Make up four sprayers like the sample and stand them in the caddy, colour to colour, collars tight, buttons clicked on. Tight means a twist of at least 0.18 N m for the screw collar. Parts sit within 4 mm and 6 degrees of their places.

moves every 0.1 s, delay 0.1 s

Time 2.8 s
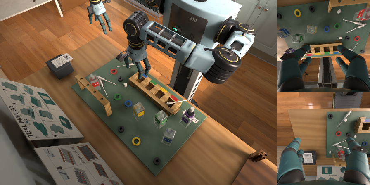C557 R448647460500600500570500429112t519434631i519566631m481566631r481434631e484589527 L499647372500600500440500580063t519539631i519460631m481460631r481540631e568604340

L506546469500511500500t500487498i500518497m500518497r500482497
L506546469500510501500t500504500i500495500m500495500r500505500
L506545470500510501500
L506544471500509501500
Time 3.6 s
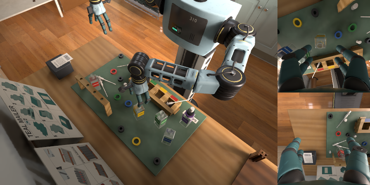C557 R448647460500600500570500429112t519434631i519566631m481566631r481434631e484589527 L502673354500600501455500589061t519539631i519461631m481461631r481539631e576617334

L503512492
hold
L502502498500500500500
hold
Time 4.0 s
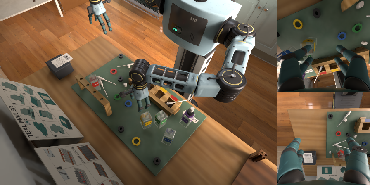C557 R448647460500600500570500429112t519434631i519566631m481566631r481434631e484589527 L502676352500600500457500590061t519539631i519461631m481461631r481539631e577618334

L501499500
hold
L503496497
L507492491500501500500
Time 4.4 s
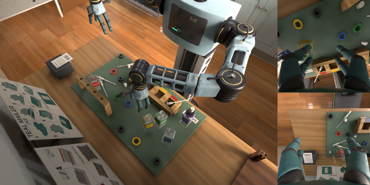C557 R448647460500600500570500429112t519434631i519566631m481566631r481434631e484589527 L502676352500600500457500590061t519539631i519461631m481461631r481539631e577618334

L515492480500503500500
L524496467500505500500
L528501461500505500500
L526505463500505500500
